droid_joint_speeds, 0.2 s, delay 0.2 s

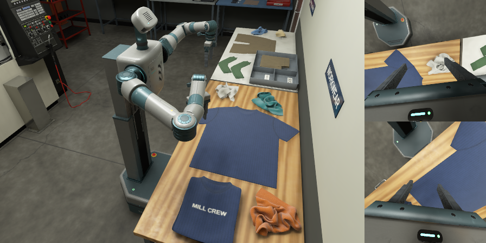R joints 85 31 -83 133 -91 96 -33, 418 -97 1046, -1 0 -100, 71 71 0, 83. L joints -55 83 76 135 102 -107 40, 326 487 1136, 0 0 -100, 0 100 0, 128. Torso joints 789. Base. Camera 719 -1170 1941, -27 73 -63, 94 33 -2

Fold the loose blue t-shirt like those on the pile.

[-0.12, 0.34, -0.04, -0.04, -0.18, -0.09, 0.23, 0.44, 0.01, 0.01, 0.01, -0.01, 0.01, -0.01, 0.00, 0.00, -0.005, 0.000, 0.000, 0.00]
